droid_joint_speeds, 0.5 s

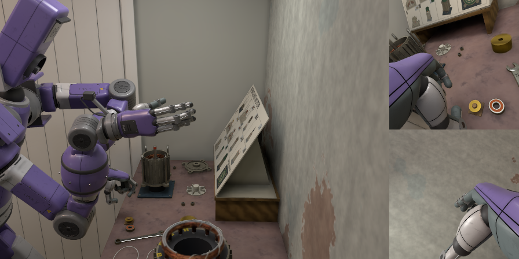R joints 60 -3 15 136 8 -70 79, 545 -237 490, 83 53 18, 52 -85 10, 96, tips 15 -12 123, 21 106 124, 4 106 125, -13 107 122. L joints 116 10 -122 131 49 -102 163, 370 25 77, 14 -8 -99, -83 -55 -7, 23, tips 16 -21 106, 17 -73 107, 6 -44 74, -10 -40 66. Torso joints 449. Base. Camera 525 -1099 747, 7 93 -35, 100 -8 0

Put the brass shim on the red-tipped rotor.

[0.02, 0.00, 0.00, 0.00, 0.00, -0.01, 0.00, 0.00, 0.000, 0.000, 0.000, 0.000, 0.000, 0.000, 0.000, 0.000, 0.000, 0.000, 0.000, 0.000, -0.17, -0.01, 0.06, -0.30, 0.04, 0.08, -0.31, 0.76, 0.000, 0.000, 0.000, 0.000, 0.000, 0.000, 0.000, 0.000, 0.000, 0.000, 0.000, 0.000, -0.003, 0.000, 0.000, 0.000]
